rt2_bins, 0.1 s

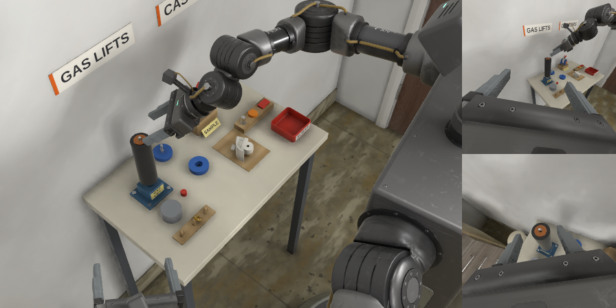R 669 69 270, 68 39 -62, 49 -87 0, 70. L 427 400 367, 75 -64 -20, -67 -70 -26, 110. Camera 64 642 1179, 35 -52 -78, -84 -55 -1

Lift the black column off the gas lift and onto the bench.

0 134 132 114 128 128 128 93 128 128 128 128 128 128 0
